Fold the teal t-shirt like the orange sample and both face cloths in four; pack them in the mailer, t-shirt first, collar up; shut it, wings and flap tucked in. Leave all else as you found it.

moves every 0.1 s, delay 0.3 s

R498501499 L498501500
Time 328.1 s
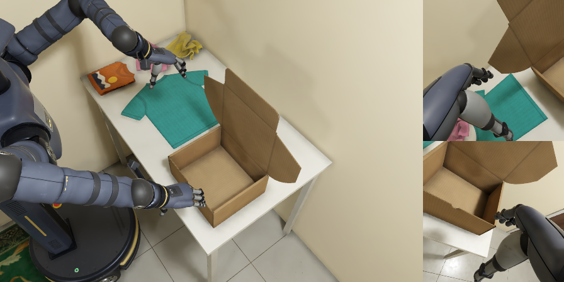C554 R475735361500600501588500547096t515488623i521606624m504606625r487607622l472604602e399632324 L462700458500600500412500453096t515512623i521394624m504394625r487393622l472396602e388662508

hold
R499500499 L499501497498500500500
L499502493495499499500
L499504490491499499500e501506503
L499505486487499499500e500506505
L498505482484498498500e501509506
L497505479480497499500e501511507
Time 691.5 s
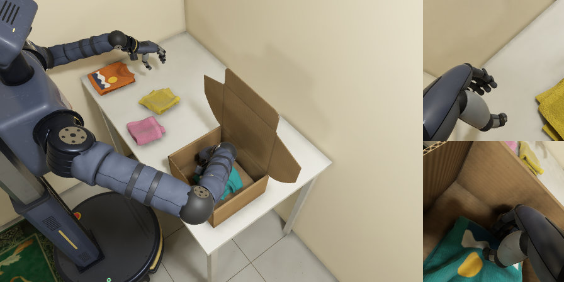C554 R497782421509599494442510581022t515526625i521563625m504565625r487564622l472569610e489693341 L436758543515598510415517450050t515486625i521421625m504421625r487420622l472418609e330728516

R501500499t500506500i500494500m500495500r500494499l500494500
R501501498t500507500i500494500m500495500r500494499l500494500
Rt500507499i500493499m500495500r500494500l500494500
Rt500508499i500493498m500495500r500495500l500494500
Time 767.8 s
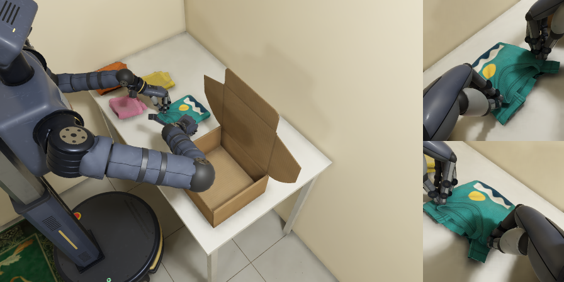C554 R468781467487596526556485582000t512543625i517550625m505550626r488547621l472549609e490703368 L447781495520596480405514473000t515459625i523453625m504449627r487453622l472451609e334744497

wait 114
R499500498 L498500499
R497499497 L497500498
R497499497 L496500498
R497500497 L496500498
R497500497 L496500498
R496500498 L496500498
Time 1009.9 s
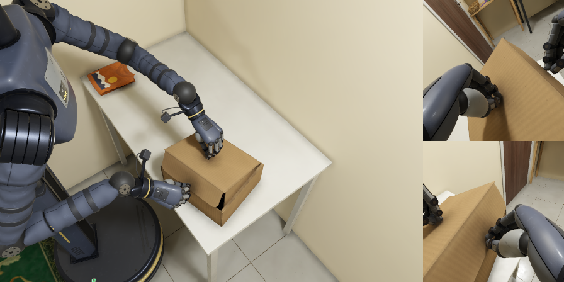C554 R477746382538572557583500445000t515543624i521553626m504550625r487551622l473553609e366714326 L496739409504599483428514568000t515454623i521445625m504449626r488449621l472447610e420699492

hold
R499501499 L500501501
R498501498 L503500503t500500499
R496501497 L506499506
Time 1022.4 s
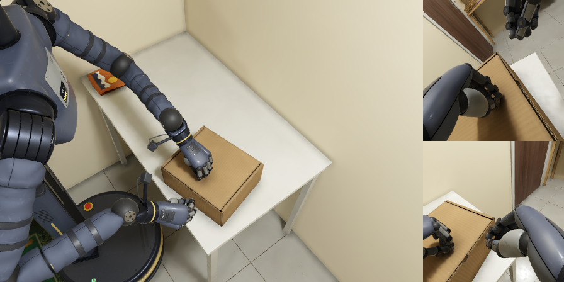C554 R481742367529571564591500458000t515543624i521553626m504550625r487551622l473553609e378699295 L487754397510599490429514568000t514454623i522445626m503450625r488449621l472447610e415707482

R496498493t500472502i501523502m499526503r499527503l497525503 L498489499t500528504i500478502m499477502r499472504l498475502
R495497491t500459501i501534501m500536501r499536501l499536499 L498485500t501544503i500468501m500458501r500463502l499466499
R495497490t500464499i499527500m500534498r501527499 L498484500t501544502i499467500m500467500l501472497
R495497489t500479498i499520498 L498484500t500528499i499478498
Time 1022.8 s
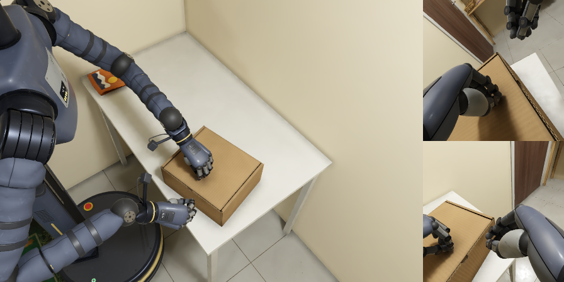C554 R480742366529571564591500458001t515540625i521557626m504555626r487557623l471558611e378698295 L487753397510599490428514568000t515452622i522443626m504447625r487445622l471442611e415707482

R495497488i499510498r501510498l502508497 L497484501500499501500m501492498r500490498l502491497
R496496487l501508497 L496485502501497501500l501494498
R497496487 L495485503501496500500
R498496486 L493484505501495500500m500499500
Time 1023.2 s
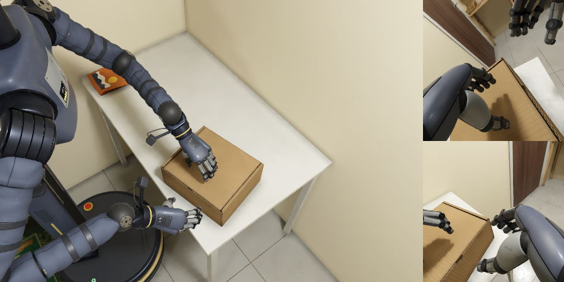C554 R479740362529571564591501458076t515501625i521591626m503593625r487589623l472588610e376694292 L487746398510599490428514568074t515498625i521408626m504410626r488412623l471409609e417705484

R499495486 L492484507500495501500
R499495486 L490485509500495501500
R499495486 L489485511501495501500
R499495485 L487485513501495501500
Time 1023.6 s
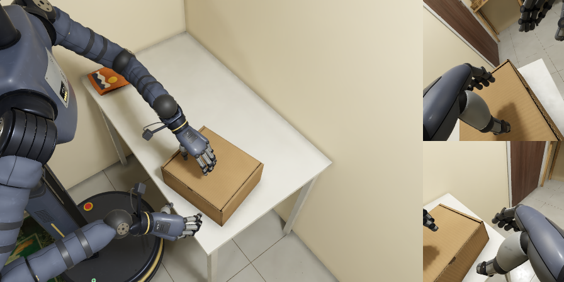C554 R478738356529571564591500458080t515499624i521594625m503594625r487595622l473595607e375689289 L485738399510599491424513563080t515501625i521406625m504406625r487405622l472406607e417705485

R500495484 L485486514501495501500
R501495485 L484488515501495501500
R501495485 L483489517501496501500e496495515
R501495486 L482490518501496501500e495495517
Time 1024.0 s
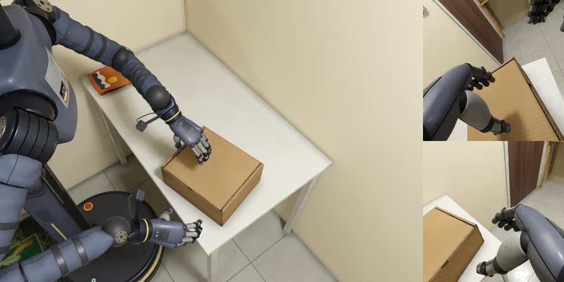C554 R479736350529571564591500458080t515499624i521594625m503594625r487595622l473596607e375683285 L481732404509599492420512558080t515501625i521406625m504406625r487405622l472406607e415705489

R501496486 L482491519501495501500
R502496487 L482493518501496501500
R502496487e517490491 L482494518501496500500
R503496488 L483496517500496500500
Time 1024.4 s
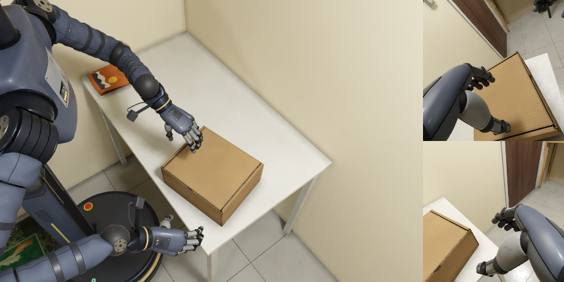C554 R480733344529571564591500458080t515499624i521594625m503594625r487595622l473596607e375677281 L474726413508599494415510552080t515501625i521406625m504406625r487405622l472406607e411705495

R503496489 L483497516500497501500
R502497491 L485498515501497501500
R502498493 L487499513
R501499495 L492500507
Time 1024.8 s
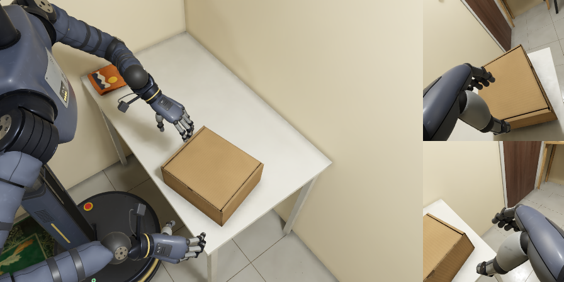C554 R481731339529571564591500458080t515499624i521594625m503594625r487595622l473596607e377672278 L467724420508600495412510547080t515501625i521406625m504406625r487405622l472406607e405705501

hold
hold
hold
hold
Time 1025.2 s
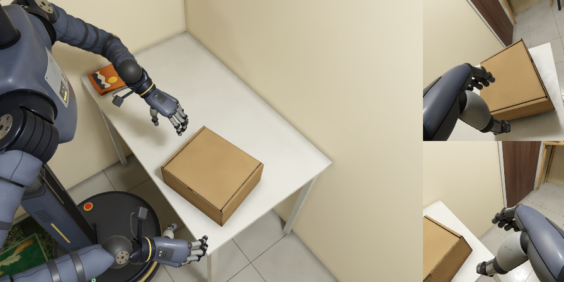C554 R483730336529571564591500458080t515499624i521594625m503594625r487595622l473596607e378669277 L462723425508600496411509544080t515501625i521406625m504406625r487405622l472406607e400704506

L498500499500499500500
R497500499
hold
hold
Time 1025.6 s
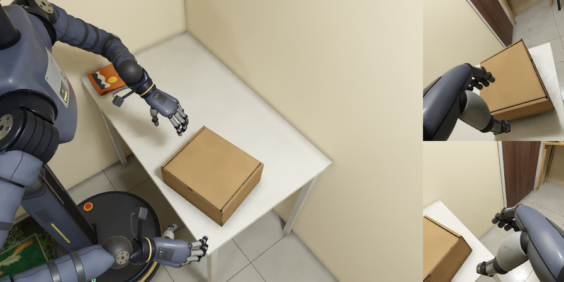C554 R483730336529571564591500458080t515499624i521594625m503594625r487595622l473596607e378669277 L463723425507600496411509544080t515501625i521406625m504406625r487405622l472406607e401704506

hold
hold
hold
hold
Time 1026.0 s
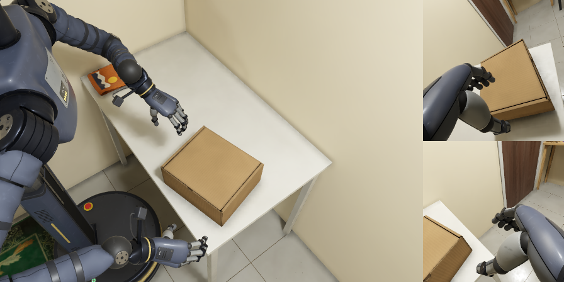C554 R483730336529571564591500458080t515499624i521594625m503594625r487595622l473596607e378669277 L462723425507600496410509544080t515501625i521406625m504406625r487405622l472406607e401704505

hold
hold
hold
hold
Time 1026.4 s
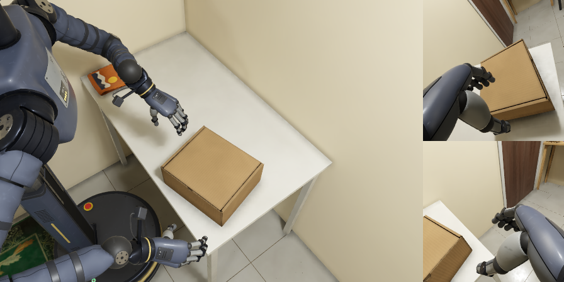C554 R483730336529571564591500458080t515499624i521594625m503594625r487595622l473596607e378669277 L462723425507600496410509544080t515501625i521406625m504406625r487405622l472406607e401704505

hold
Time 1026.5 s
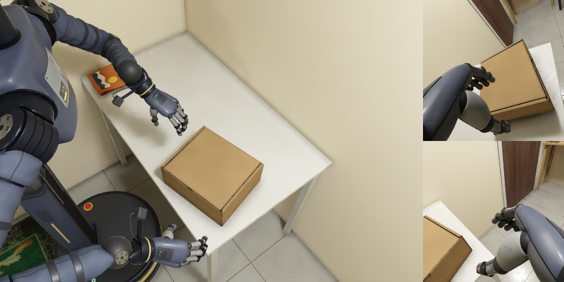C554 R483730336529571564591500458080t515499624i521594625m503594625r487595622l473596607e378669277 L462723425507600496410509544080t515501625i521406625m504406625r487405622l472406607e401704505

hold
hold
hold
hold
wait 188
done
